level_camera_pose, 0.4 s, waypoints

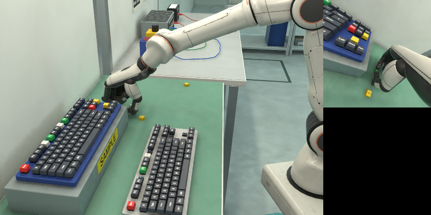R -140 561 1001, -5 100 2, -92 -5 39, 1, tips 24 49 155, 26 81 157, 9 62 103, -14 57 92, -30 56 83. Camera 564, 0 47 88, 100 0 0
R465640500495600502408495539001t500500500i500500500m500500500r500500500l500500500

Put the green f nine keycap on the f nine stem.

R466636499495600502408495539000t501507497i501493497m500500492r500500493l501501494
